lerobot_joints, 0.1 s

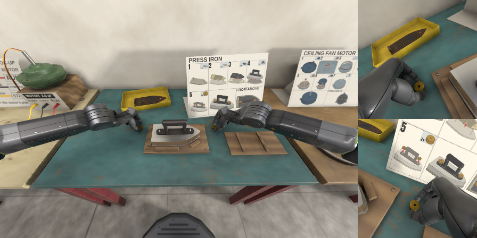R joints 90 57 -91 110 -123 50 -113, 547 -181 15, -2 29 -96, 100 4 0, 12, tips 15 27 125, 15 64 126, 6 43 74, -10 41 66, -21 39 59. L joints 97 58 -100 112 54 -49 76, 543 192 16, 1 -29 -96, -100 -3 0, 10, tips 15 -28 125, 15 -64 127, 6 -43 74, -10 -40 66, -21 -39 59. Torso joints 179. Base. Head 0 37. Camera 163 0 480, 68 0 -73, 0 -100 0
{"right_j1.pos": 89.7, "right_j2.pos": 56.8, "right_j3.pos": -90.5, "right_j4.pos": 109.9, "right_j5.pos": -123.0, "right_j6.pos": 50.3, "right_j7.pos": -112.8, "right_grip.pos": 12, "right_thumb_x.pos": 15.4, "right_thumb_y.pos": 27.0, "right_thumb_z.pos": 124.9, "right_index_x.pos": 15.3, "right_index_y.pos": 63.9, "right_index_z.pos": 125.6, "right_middle_x.pos": 6.1, "right_middle_y.pos": 43.2, "right_middle_z.pos": 74.0, "right_ring_x.pos": -9.8, "right_ring_y.pos": 40.5, "right_ring_z.pos": 66.3, "right_little_x.pos": -21.1, "right_little_y.pos": 39.0, "right_little_z.pos": 59.3, "left_j1.pos": 96.6, "left_j2.pos": 58.3, "left_j3.pos": -99.6, "left_j4.pos": 112.3, "left_j5.pos": 53.6, "left_j6.pos": -48.8, "left_j7.pos": 76.4, "left_grip.pos": 11, "left_thumb_x.pos": 15.0, "left_thumb_y.pos": -28.1, "left_thumb_z.pos": 125.1, "left_index_x.pos": 15.2, "left_index_y.pos": -63.5, "left_index_z.pos": 126.5, "left_middle_x.pos": 6.0, "left_middle_y.pos": -43.3, "left_middle_z.pos": 74.4, "left_ring_x.pos": -9.9, "left_ring_y.pos": -39.9, "left_ring_z.pos": 65.8, "left_little_x.pos": -21.1, "left_little_y.pos": -38.5, "left_little_z.pos": 59.4, "t1.pos": 178.9, "forward.pos": 0.0, "left.pos": 0.0, "turn_left.pos": 0.0, "pan.pos": 0.0, "tilt.pos": 37.2}

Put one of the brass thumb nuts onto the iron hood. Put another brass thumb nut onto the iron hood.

{"right_j1.pos": 89.6, "right_j2.pos": 56.8, "right_j3.pos": -90.6, "right_j4.pos": 109.9, "right_j5.pos": -123.4, "right_j6.pos": 50.2, "right_j7.pos": -112.7, "right_grip.pos": 0, "right_thumb_x.pos": 15.4, "right_thumb_y.pos": 38.0, "right_thumb_z.pos": 121.9, "right_index_x.pos": 16.3, "right_index_y.pos": 54.9, "right_index_z.pos": 122.6, "right_middle_x.pos": 6.1, "right_middle_y.pos": 43.2, "right_middle_z.pos": 71.0, "right_ring_x.pos": -9.8, "right_ring_y.pos": 40.5, "right_ring_z.pos": 63.3, "right_little_x.pos": -21.1, "right_little_y.pos": 39.0, "right_little_z.pos": 56.3, "left_j1.pos": 96.5, "left_j2.pos": 58.2, "left_j3.pos": -99.6, "left_j4.pos": 112.2, "left_j5.pos": 53.5, "left_j6.pos": -48.7, "left_j7.pos": 76.5, "left_grip.pos": 0, "left_thumb_x.pos": 15.0, "left_thumb_y.pos": -33.1, "left_thumb_z.pos": 123.1, "left_index_x.pos": 16.2, "left_index_y.pos": -56.5, "left_index_z.pos": 123.5, "left_middle_x.pos": 5.8, "left_middle_y.pos": -43.5, "left_middle_z.pos": 73.9, "left_ring_x.pos": -9.9, "left_ring_y.pos": -40.0, "left_ring_z.pos": 65.3, "left_little_x.pos": -21.1, "left_little_y.pos": -39.5, "left_little_z.pos": 58.4, "t1.pos": 178.7, "forward.pos": 0.1, "left.pos": 0.0, "turn_left.pos": 0.0, "pan.pos": 0.0, "tilt.pos": 37.2}
